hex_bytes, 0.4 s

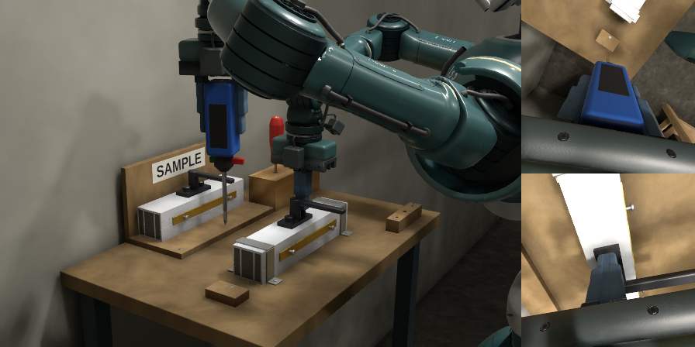R 77 409 1161, -1 100 0, 82 1 -57, 0. L -55 212 945, 1 100 0, 97 -1 -25, 42. Base. Camera 497, 0 29 96, 100 0 0

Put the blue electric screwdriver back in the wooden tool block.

98F84B4747FB806700BED800800800800800800B5E800800800
